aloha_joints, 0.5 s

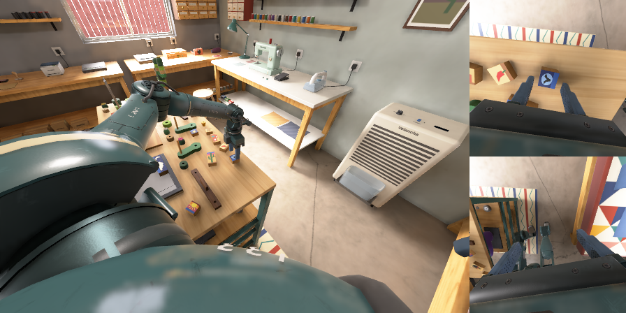R joints 114 57 -93 122 -70 97 -114, 356 -216 319, 0 0 -100, 0 -100 0, 110. L joints 86 52 -113 69 -82 65 -8, 522 409 54, 0 0 -100, -40 -92 0, 54. Torso joints 412. Base. Head 39 44. Camera 93 52 564, 56 46 -69, 64 -77 0
[1.506, 0.913, -1.976, 1.205, -1.434, 1.128, -0.147, 0.49, 1.989, 1.002, -1.624, 2.137, -1.219, 1.701, -1.989, 1.00, 0.412, 0.000, 0.000, 0.000, 0.689, 0.766]

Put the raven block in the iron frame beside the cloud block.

[1.435, 0.880, -1.973, 1.149, -1.432, 1.071, -0.165, 0.49, 1.989, 1.002, -1.625, 2.137, -1.219, 1.700, -1.989, 1.00, 0.413, 0.000, 0.000, 0.000, 0.689, 0.766]
